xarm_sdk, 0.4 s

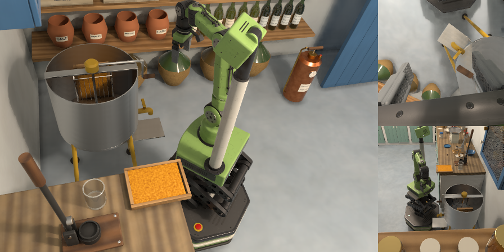R 295 -134 1012, 0 0 -100, 0 100 0, 94. Camera -243 982 2001, 24 -60 -77, -87 -48 11
arm.set_servo_cartesian([295.3, -133.6, 1012.0, -179.9, -0.1, -180.0])
arm.set_gripper_position(850)

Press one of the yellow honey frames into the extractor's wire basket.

arm.set_servo_cartesian([270.7, -78.5, 995.0, -188.5, -4.3, -174.5])
arm.set_gripper_position(732)
